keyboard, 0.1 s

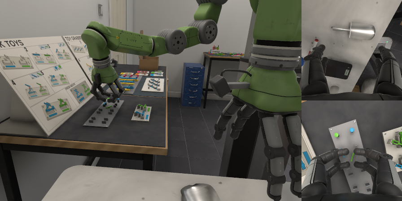R -154 269 746, 9 96 26, 94 0 -34, 9, tips 18 -13 130, 18 12 130, -18 12 130, -18 -12 130. L 174 191 282, 0 100 0, -19 0 98, 126, tips 18 74 147, 18 -74 147, -18 -74 147, -18 74 147. Base. Camera 1108, 1 34 94, 100 -4 0

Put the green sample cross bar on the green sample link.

R> f1
